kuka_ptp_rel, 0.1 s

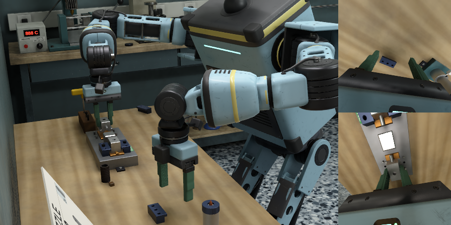R joints 127 43 -106 109 -85 80 -10, 479 -198 78, 0 -1 -100, 96 -27 0, 28. L joints 120 49 -100 94 -88 83 -132, 540 290 65, 0 1 -100, -6 100 0, 82. Torso joints 415. Base. Camera 1090 1125 587, -52 -80 -32, -83 55 -4

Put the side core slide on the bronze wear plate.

R: PTP_REL {A1 -0.30, A2 0.10, A3 -0.13, A4 0.10, A5 -0.35, A6 -0.24, A7 0.05}
R: GRIP(0.4)
